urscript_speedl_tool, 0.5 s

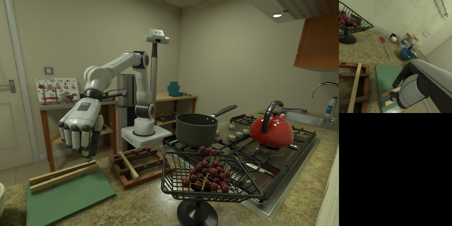R -258 300 498, 1 100 -3, -2 -3 -100, 3, tips 21 48 176, 22 84 178, 9 62 106, -14 57 94, -30 55 85. Base. Camera 1296, 2 26 96, 100 -6 0

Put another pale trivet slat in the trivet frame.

speedl(in_tool([-0.082, 0.024, -0.002, 0.04, -0.01, -0.72]), a=5)
rq_move(249)
set_thumb([0.000, 0.000, 0.000])
set_index([0.000, 0.000, 0.000])
set_middle([0.000, 0.000, 0.000])
set_ring([0.000, 0.000, 0.000])
set_little([0.000, 0.000, 0.000])
set_base([0.000, 0.000, 0.000])
